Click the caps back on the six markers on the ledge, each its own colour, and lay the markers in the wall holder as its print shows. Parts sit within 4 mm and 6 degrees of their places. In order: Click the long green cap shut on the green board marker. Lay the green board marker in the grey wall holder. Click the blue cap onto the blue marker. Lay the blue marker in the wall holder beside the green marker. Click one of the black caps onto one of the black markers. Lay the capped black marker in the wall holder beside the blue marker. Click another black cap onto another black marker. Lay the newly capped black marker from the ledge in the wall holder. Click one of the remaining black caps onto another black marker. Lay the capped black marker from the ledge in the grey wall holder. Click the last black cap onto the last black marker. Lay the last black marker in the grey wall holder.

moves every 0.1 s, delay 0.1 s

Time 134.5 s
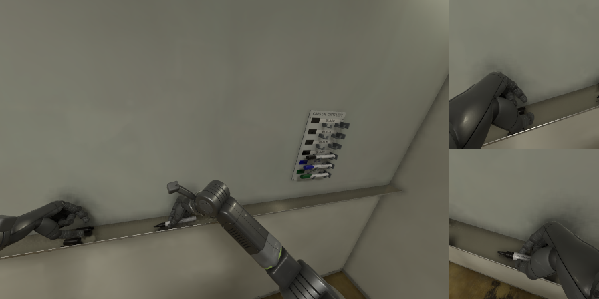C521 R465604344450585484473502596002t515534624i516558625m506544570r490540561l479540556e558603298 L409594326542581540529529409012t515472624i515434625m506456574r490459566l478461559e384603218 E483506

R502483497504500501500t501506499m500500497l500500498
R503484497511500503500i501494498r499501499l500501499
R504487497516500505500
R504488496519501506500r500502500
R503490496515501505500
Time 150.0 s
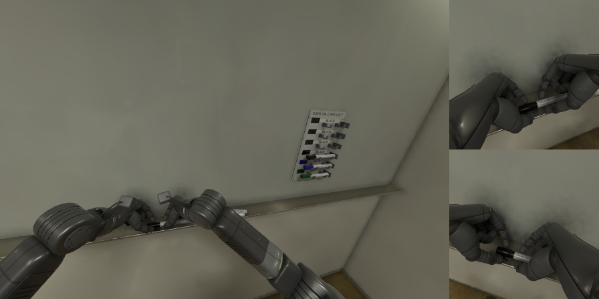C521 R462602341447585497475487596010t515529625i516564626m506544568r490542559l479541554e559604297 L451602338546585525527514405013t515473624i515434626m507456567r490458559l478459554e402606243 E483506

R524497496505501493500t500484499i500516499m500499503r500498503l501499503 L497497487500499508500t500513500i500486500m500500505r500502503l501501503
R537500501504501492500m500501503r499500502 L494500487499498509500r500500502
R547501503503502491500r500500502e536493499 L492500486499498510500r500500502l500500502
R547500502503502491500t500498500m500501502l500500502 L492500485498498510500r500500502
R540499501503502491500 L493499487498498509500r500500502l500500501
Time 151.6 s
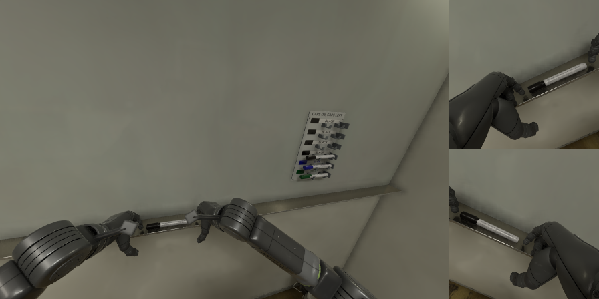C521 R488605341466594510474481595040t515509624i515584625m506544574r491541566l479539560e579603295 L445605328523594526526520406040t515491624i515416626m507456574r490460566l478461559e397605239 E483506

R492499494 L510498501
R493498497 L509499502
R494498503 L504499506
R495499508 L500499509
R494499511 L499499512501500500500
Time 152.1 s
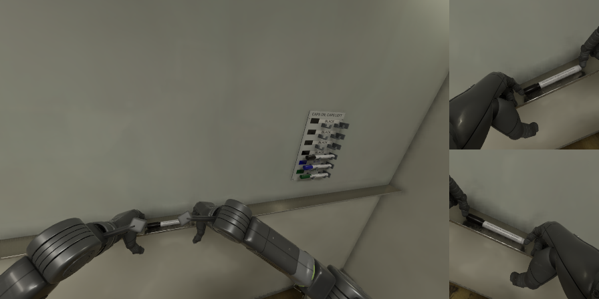C521 R485605341466594511474480594040t515509624i515584625m506544574r491541566l479539560e576603296 L448605330523594526527520406040t515491624i514415626m507456575r490460566l478461559e400606242 E483506

R494499512 L499499512
R495498512i501500501 L499499512i502501500
R495498511 L499499512
R493499506 L503499509
R490499500 L508499505i502500500
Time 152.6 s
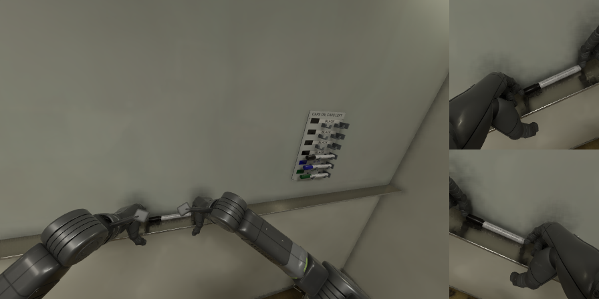C521 R483605347467594511474480595040t515509624i514585626m506544574r491541566l479539560e573602297 L447605336523594527528520406040t515491624i514416625m507456575r490460566l478461559e401605244 E483506

R489499495 L512499502500501500500e504498507
R488499494i504498500 L514499501i504501500
R487499493 L515499501i505502500
R487499493i505497500e495497502 L515499501i506503501
R487499493i506497501e496497502
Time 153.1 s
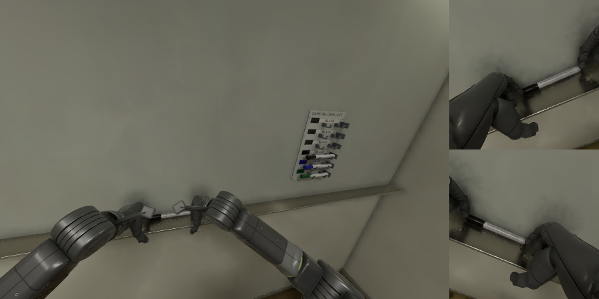C521 R482605348468594512478480595041t515509624i512586625m506544574r491541566l479539560e570602298 L447605337521594527531520407041t515491624i512414624m507456575r490460566l478461559e403603246 E483506

R488499493i506496501 Li507504501
R492498493i507496501 L510499499i507504501
R497499493i507496501 L507499496
R501499493i507495501 L503499494i508505501
R504498494i508494501 L499499493
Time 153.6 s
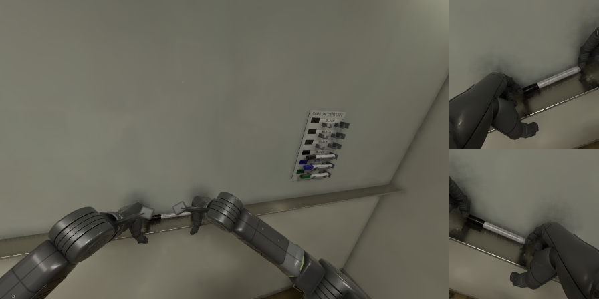C521 R482605347467594512477480595041t515509624i513586625m506544574r491541566l479539560e572601297 L447605336522594527530520407041t515491624i513414625m507456575r490460566l478461559e402604246 E483506

R505498496i507494501 L498499494i507505501
R505499498 L498498496
R505500499 L497498497
R505499500i501500500 L496499497
Ri500501500 L497499497i501499500
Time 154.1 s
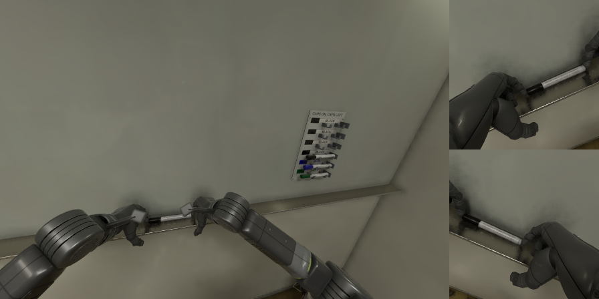C521 R485605346466594511474480595038t515509624i520580626m506544574r491541566l479539560e575601297 L445605335523594527528520406038t515491624i520419626m507456575r490460566l478461559e400604243 E483506

Ri497503500 Li497497500
R501499499i496503499 Li496497500
Ri496503499 L500499500i495498499
hold
R500496499 L499495499t500494500i498505500
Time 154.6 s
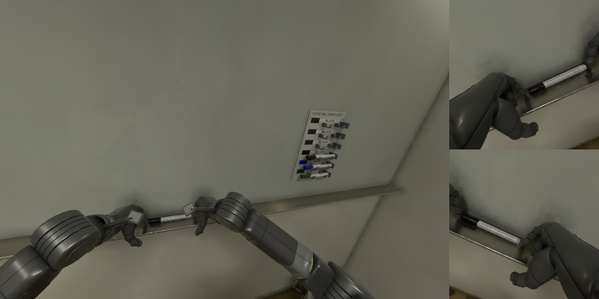C521 R486605346466594510474480594040t515509624i516584625m506544574r491541566l479539560e576601296 L445605334523594527527520406039t515491624i516417625m507456575r490460566l478461559e399604242 E483506

R501490499 L498488498t500488500i499510500
R501485499 L487480495503501497500t500488500i500512500
R502484500 L470475491507503492500t500490500i500512500
R495486498501500498500 L454479489511504487500t500492500i500505500
R482490494502500496500 L446485490512504485500t500498500i500505500
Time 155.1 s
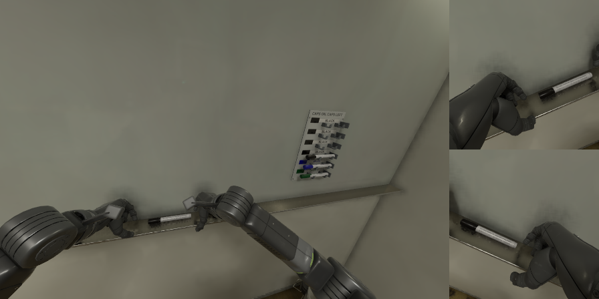C521 R486600347466594510474480594040t515509624i515584625m506544574r491541566l479539560e575599298 L437597332530590531526524406019t515478624i515430625m507456575r490460566l478461559e395602239 E483506

R469496490502500494500 L455492493510503488500t500497500
R462498488502501493500 L476495497506502494500t500499500
R463499488502501493500 L495498499t500494499i500507499m500500498r500499498l500500499
R469501490502501493500 Lt500499500i500501500m499500500r500499500l501500500
R480504493502501495500e477493502 Lt500496499i500504499m500500499r500500499
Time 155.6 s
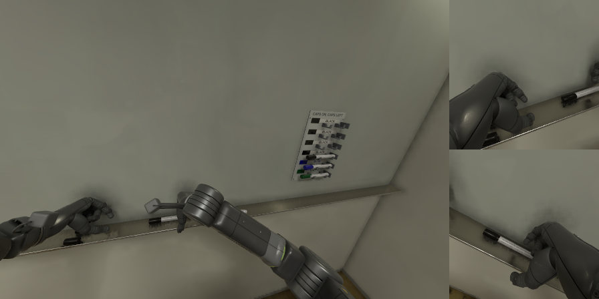C521 R471599342477596514472480594040t515509624i515584625m506544574r491541566l479539560e560596301 L423594331543581540526531409011t515472624i515436625m507456574r490460565l478461559e388604225 E483506

R491507496 Lt500501500i500497500m500500501r500500501
R499509499
R501509500 Lr500500501
R502505498500500500500
R503501493
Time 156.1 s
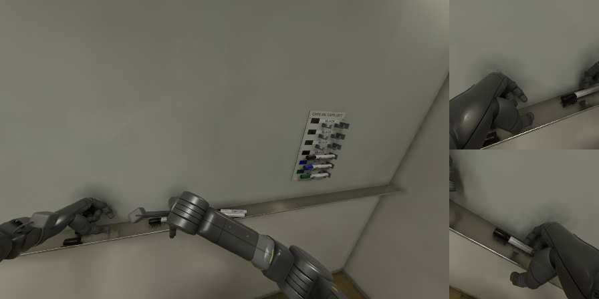C521 R467603341480597515472480594040t515509624i515584625m506544574r491541566l479539560e555595302 L423594331543581540526531409012t515472624i515434625m507456574r490460566l479461559e388604225 E483506

R504500489
R505499488
R505499488
R504499488i499499501
R503497491498500500500
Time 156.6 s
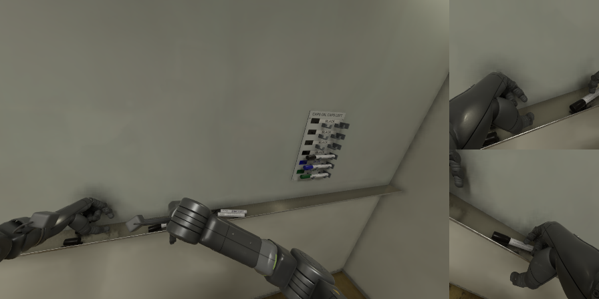C521 R468603336480597515472480594040t515509624i515585625m506544574r491541566l479539560e556597301 L423594331543581540526531409012t515473624i515434625m507456574r490460566l479461559e388604225 E483506

R502491495496500499500
R500488502494500498500i500498500
R498487510493500498500
R497491512494500498500
hold
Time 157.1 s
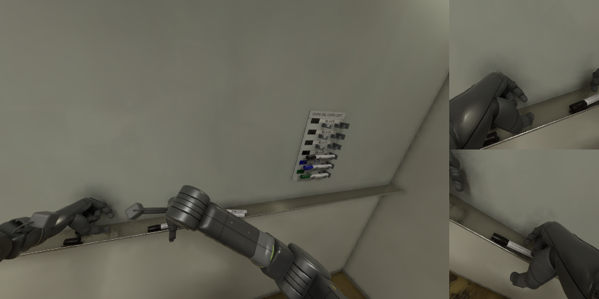C521 R468600337483598507472488595040t515509624i514584626m506544574r491541566l479539560e553594302 L423594331543581540526531409012t515473624i515434625m507456574r490460566l479461559e388604225 E483506

Ri500501500
hold
hold
R501499500
hold
R501498501500499500500t500506500i500496500
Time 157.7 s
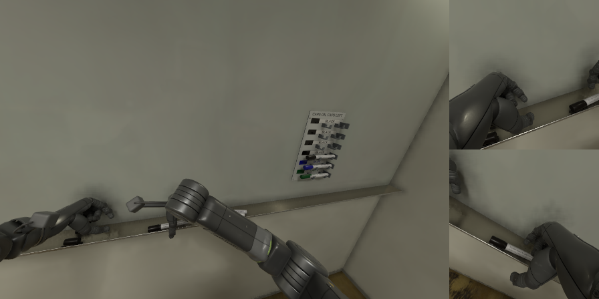C521 R468599338483598505472490595040t515509624i514584626m506544574r491541566l479539560e552593303 L423594331543581540526531409012t515473624i515434625m507456574r490460566l479461559e388604225 E483506

R500497504499498500500t500511500i500490500
R500497507498498500500t500512500i500489500
R499498509498498500500t500510500i500488500
R499498510499498500500t500509500i500488500
R499499510499497500500t500508500i500493499
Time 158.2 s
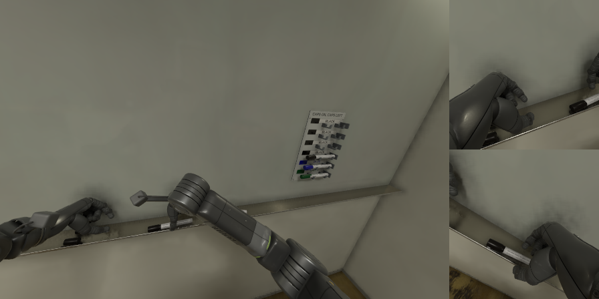C521 R467599341484599503469492595020t515522624i515571626m506544574r491541566l479539560e551591303 L423594331543581540526531409012t515473624i515434625m507456574r490460566l479461559e388604225 E483506

R499500509498497500500t501500500i501496499
R499502507498498500500t500504499i501492498m500500498r500500499l500500499
R499505505498498500500t500502500i500499500m499500500r499500500l500501500
R500510502497499499500t500503500i500499500e501500500
R501512501496500499500t501507499i501496499m500500499r500500498l500500498
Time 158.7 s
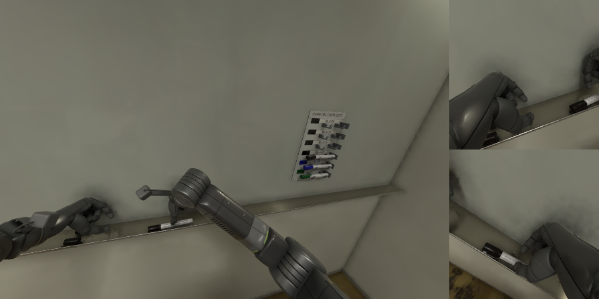C521 R466601345484599499465496594010t515528624i515562625m506544573r490541565l479539559e551590303 L423594331543581540526531409012t515473624i515434625m507456574r490460566l479461559e388604225 E483506

R501511501496500499500t501500500i500501500m500500501r500499500l500499500
R501507500497500499500t500503499i500497499m500500499
Rt499497501i499504501m500500501
hold
Rt500499501
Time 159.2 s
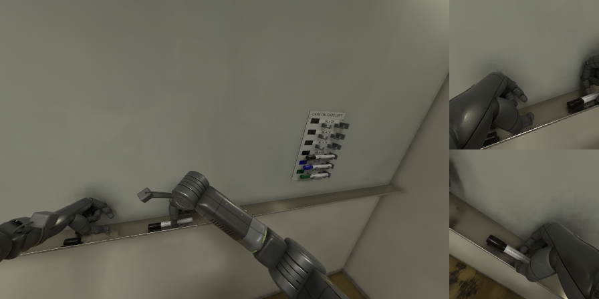C521 R466605345486599494465501594007t515531624i516562625m506544574r490540566l478538559e550591303 L423594331543581540526531409012t515473624i515434625m507456574r490460566l479461559e388604225 E483506

Rt500499500
Rt500498500
hold
hold
Rt500498501m500500501
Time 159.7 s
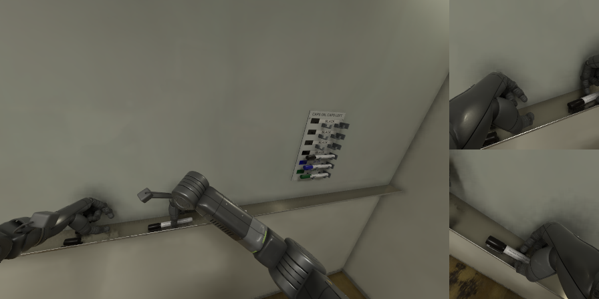C521 R466605345486599494465500594008t515530624i515564625m506544574r490540566l478538559e550591303 L423594331543581540526531409012t515473624i515434625m507456574r490460566l479461559e388604225 E483506

Rt500497501
hold
hold
Rt500503500i500496500
Rt500504500m500500499
Rt500504500i500496500
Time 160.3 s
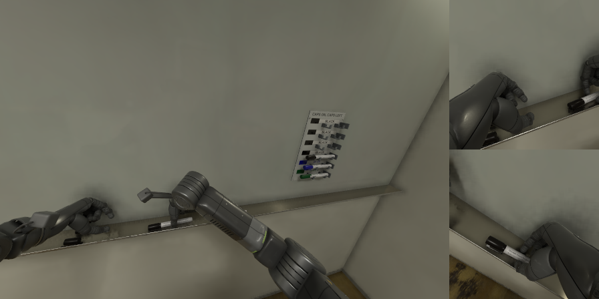C521 R466605345486599494465500594007t515531624i515563625m506544575r490540566l478538559e550591303 L423594331543581540526531409012t515473624i515434625m507456574r490460566l479461559e388604225 E483506

Rt500504500i501496500
Rt500502499i500498499
Rt500506498i501494498m500500498r500501499l501501499
Rt501510497i502490497m500500497r500500497l501501497
Rt501511497i502490497m500500497
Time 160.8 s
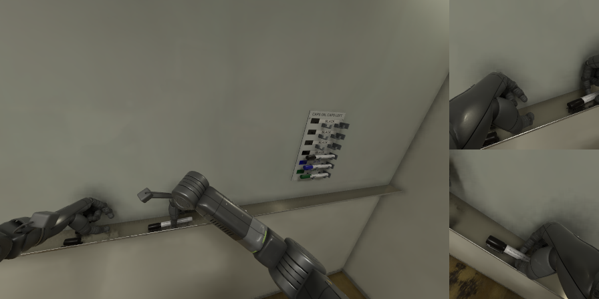C521 R466605345486599494465500594003t515534624i516560625m506544573r490540565l479539559e550591303 L423594331543581540526531409012t515473624i515434625m507456574r490460566l479461559e388604225 E483506

R501498500i501490497m500500497r500500497l501500497
R501495500t501511497m500500497r500500497l501500498
R502491499m500500497l500500498
R502485499m500500497r500500497l500500498
R502482498503501501500
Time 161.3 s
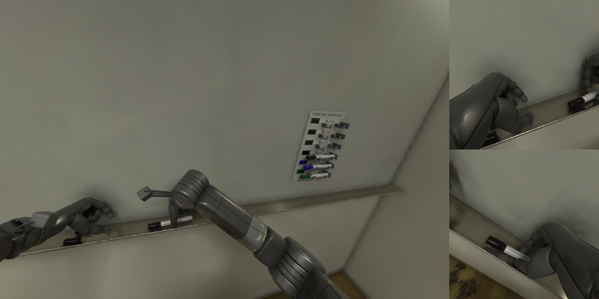C521 R467603345486599494465501594002t515535624i516560625m506544569r490540561l479539555e550590303 L423594331543581540526531409012t515473624i515434625m507456574r490460566l479461559e388604225 E483506

R502484496509503503500i502489497m500500497r500501497l500501498
R503487495515505505500
R503488495518505506500
R503489495516504505500m500500497r500501499l500501499
R502493497509502503500
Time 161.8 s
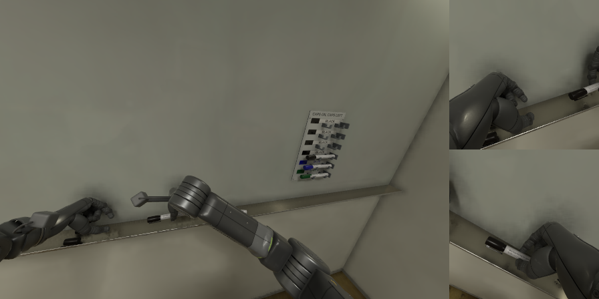C521 R467596344480597516472479594002t515535624i516560626m506544565r490541557l478540552e553591303 L423594331543581540526531409012t515473624i515434625m507456574r490460566l479461559e388604225 E483506

hold
Rm500501499r500501499l500501499
hold
R501499499
hold
R507497501
R521492504
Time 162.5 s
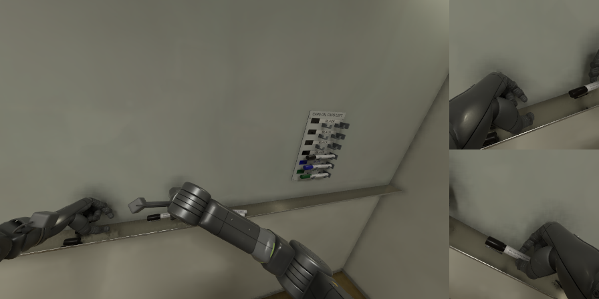C521 R467595344478595520473474593003t515535624i516560626m507545562r490542556l478542551e554592303 L423594331543581540526531409012t515473624i515434625m507456574r490460566l479461559e388604225 E483506

R536486507501501500500
R546481509e538494502
R551479509501500501500e542492500
R552478509e543492497
R552477508502500500500e541492495
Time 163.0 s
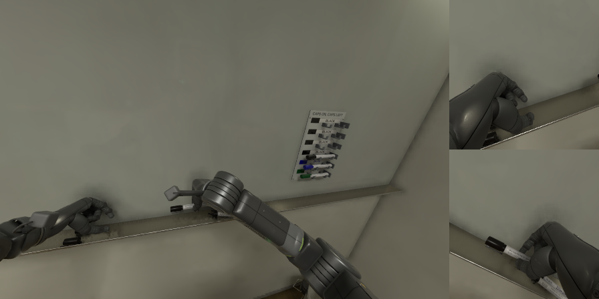C521 R487587348478595522474473593003t515535624i516560626m507545562r490542556l478542551e568590303 L424594331543581540526531409012t515473624i515434625m507456574r490460566l479461559e388604225 E483506

R551476508503500500500
R552475508503500501500
R551475507503500501500
R551475506503500501500t502510497r499501499
R550474506504500501500
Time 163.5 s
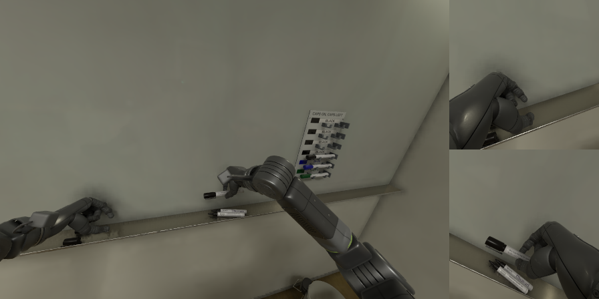C521 R512575352477594526474468591003t515535624i516560626m507545562r490542556l478542551e589586299 L423594331543581540526531409012t515473624i515434625m507456574r490460566l479461559e388604225 E483506

R550474506505500501500
R549474506506500501500e536489481
R549474506506500502500
R550473506507500502500
R550474505508500502500
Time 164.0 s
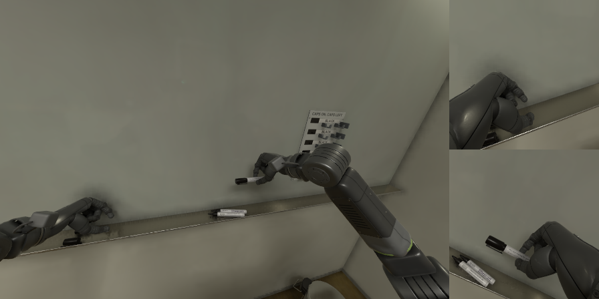C521 R537563356474590535475459588003t516535624i516560626m507545562r490543556l478542551e607581290 L423594331543581540526531409012t515473624i515434625m507456574r490460566l479461559e388604225 E483506

R549474505508500503500
R550473506509500503500
R550473506510500503500
R550474506511500503500
R549475507512500503500
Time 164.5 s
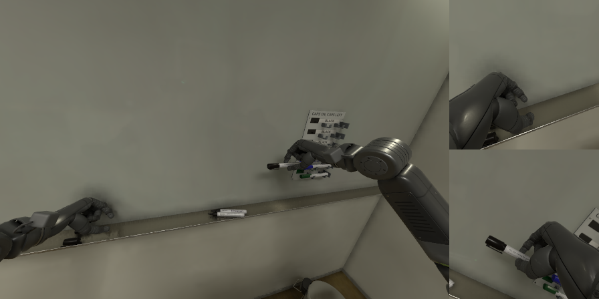C521 R562549360470582549477444580003t516535624i516560626m507545562r490543556l478542551e622577277 L423594331543581540526531409012t515473624i515434625m507456574r490460566l479461559e388604225 E483506

R549476508512500503500 L499499499
R549478509513500504500e517491474
R550479510513501504500e511497480 Le498497500
R551481513514501504500
R549485516514500504500
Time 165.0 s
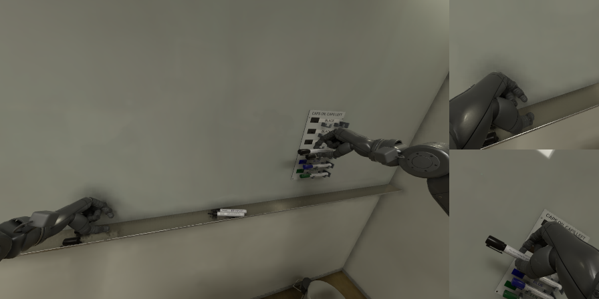C521 R587538365466568565481427566003t516534624i516560626m507545562r490543556l478542551e631573263 L423594331543581540526531409012t515473624i515434625m507456574r490460566l479461559e387604225 E483506

R549493522514500504500
R543499524513500503500
R533506524510500502500
R518507522507500501500
R504504523
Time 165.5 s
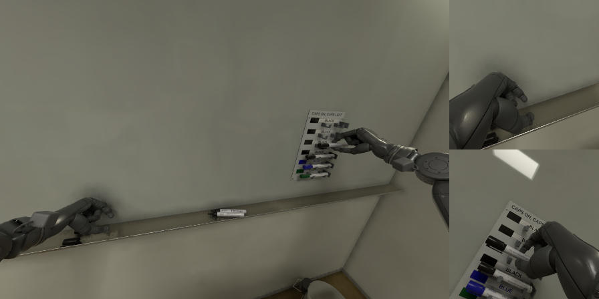C521 R609537377462551577486414549003t516534624i516560626m507545562r490543556l478542551e625582269 L423594331543581540526531409012t515473624i515434625m507456574r490460566l479461559e387603225 E483506

R495500522
R492499519
R494501513
R497505506
R499508501
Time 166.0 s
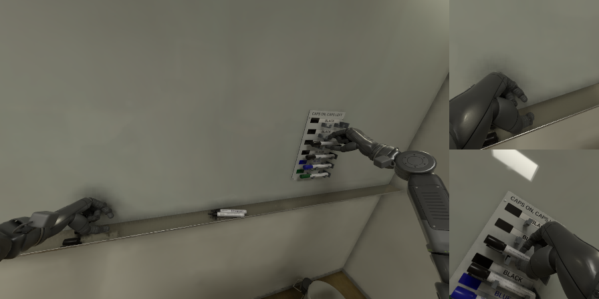C521 R607538387462549578486413548003t516534624i516560626m507545562r490543556l478542551e619582278 L423594331543581540526531409012t515473624i515434625m507456574r490460566l479461559e387603225 E483506

R500508499
R500505498
R499501498
hold
hold
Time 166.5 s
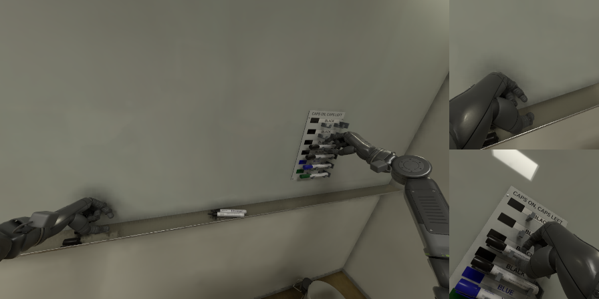C521 R607541387462549578486413548003t516535624i516560626m507545562r490543556l478542551e619584278 L423594331543581540526531409012t515473624i515434625m507456574r490460566l479461559e387603225 E483506

hold
hold
hold
R498499499
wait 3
Rt501506498i501494498 L488497495
R499499498t500501500i500499500 L475496490
R500497495t500499500i500501500 L466498489
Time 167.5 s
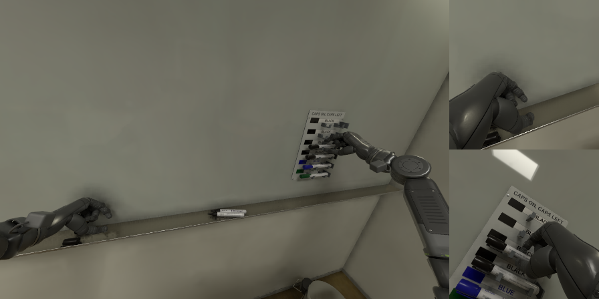C521 R607541387462549578486413548003t516535624i516561626m507545562r490543556l478542551e618584278 L420594330543581540526531409012t515473624i515434625m507456574r490460566l479461559e386603224 E483506

R502495492t500498500i500501500 L469501491499500500500
R505491488t500497500i500501500 L480501495
R506489484500500501500t500497500i500502499
R504493477495497502500t500492500i500507499m500500502r500499502l500499501
R500499472490494503500i499507500m500499507r500498506l501498505
